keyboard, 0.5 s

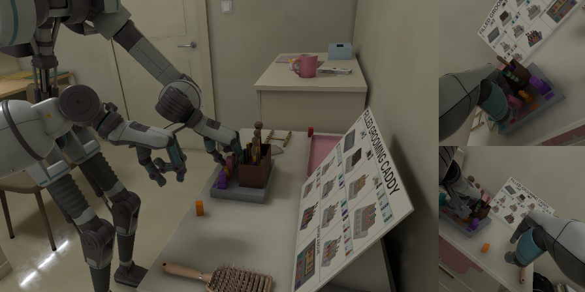R -147 374 618, 22 97 -3, 97 -22 -14, 13, tips 22 34 154, 23 82 154, 9 54 93. L 1 458 830, 22 95 22, -95 16 28, 14, tips 19 -34 153, 23 -81 154, 9 -55 81. Base. Camera 528, -3 44 90, 100 7 0

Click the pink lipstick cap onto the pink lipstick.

L> r37 x1 thumb 1 -3 0 middle 0 2 8
